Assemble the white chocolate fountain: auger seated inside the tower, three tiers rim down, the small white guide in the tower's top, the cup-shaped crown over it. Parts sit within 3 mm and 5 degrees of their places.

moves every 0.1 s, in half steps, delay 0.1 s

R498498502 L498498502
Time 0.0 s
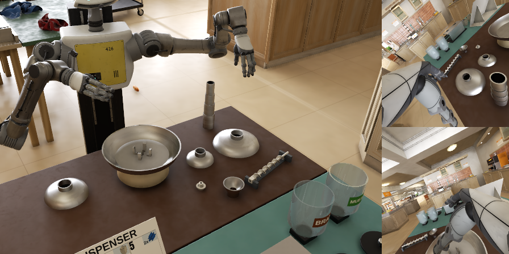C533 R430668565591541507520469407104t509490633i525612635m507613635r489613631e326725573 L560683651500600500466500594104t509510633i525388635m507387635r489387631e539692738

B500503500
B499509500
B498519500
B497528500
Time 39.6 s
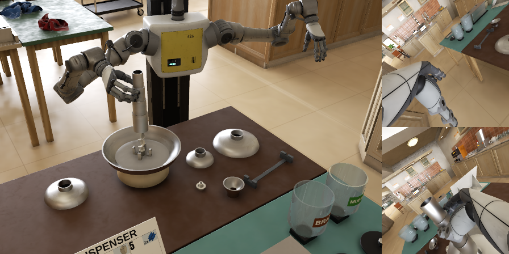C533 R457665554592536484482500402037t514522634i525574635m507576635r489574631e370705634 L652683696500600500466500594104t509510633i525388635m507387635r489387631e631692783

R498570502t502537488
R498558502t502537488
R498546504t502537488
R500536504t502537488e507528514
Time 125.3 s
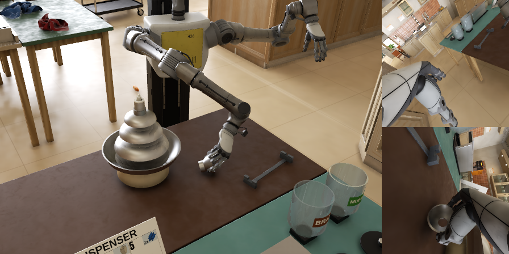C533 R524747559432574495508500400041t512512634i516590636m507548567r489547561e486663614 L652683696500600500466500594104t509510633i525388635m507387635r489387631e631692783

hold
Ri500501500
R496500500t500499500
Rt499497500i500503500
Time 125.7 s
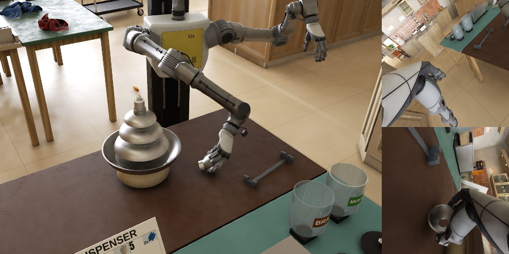C533 R524747559433574495508500400043t512511634i516592635m507548567r489547561e486663614 L652683696500600500466500594104t509510633i525388635m507387635r489387631e631692783

Rt499493500i501507500m500499503r500499503
Rt498490500i501511500m500499505r500499506
R502490502t498489500i500511500m500500508r500499506
R508480501t498489500i500510500m500500507r500499506
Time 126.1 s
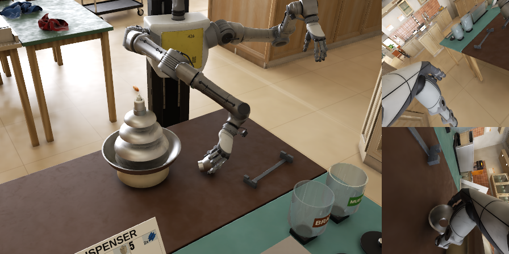C533 R524747559433574495508500400056t511502634i516602636m507547571r489545565e486663614 L652683696500600500466500594104t509510633i525388635m507387635r489387631e631692783

R516466503t498490499i500508499m500500506r500498505
R522458504m500499505
R524458504500500498500r500499502
R520462503498500494500
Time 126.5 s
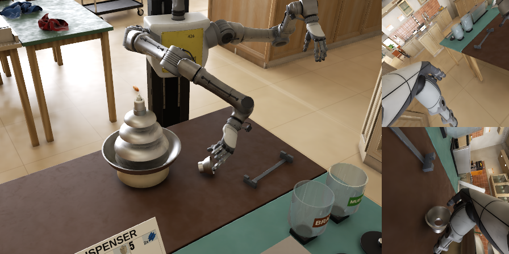C533 R529740560433574495508500400072t509491633i516612634m507547579r489543571e488660615 L652683696500600500466500594104t509510633i525388635m507387635r489387631e631692783

R512466503497500488500
R502472504495498480500
R492472503494498474500
R482472503494498468500
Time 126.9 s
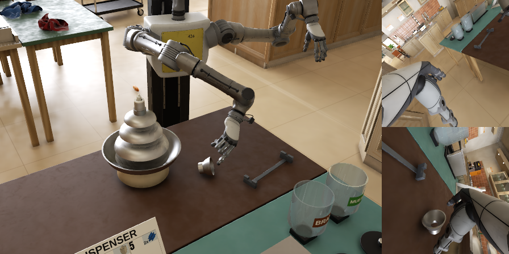C533 R531734560442581492508496400073t509490633i516612634m507547580r489543571e486654615 L652683696500600500466500594104t509510633i525388635m507387635r489387631e631692783

R470476502492498466500
R462484503492498466500
R460492505494500466500
R460498505494500464500
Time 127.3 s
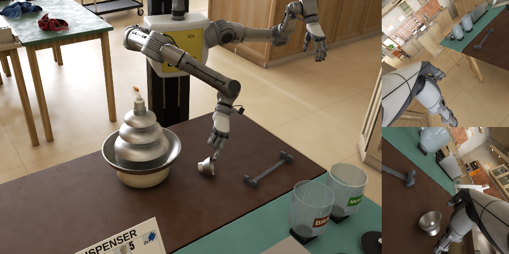C533 R526730560464592485508487401073t509490633i516612634m507547580r489543571e470643610 L652683696500600500466500594104t509510633i525388635m507387635r489387631e631692783

R462506503494498464500
R464510502494498466500
R470514504494498470500
R476518502494498476500e461504493
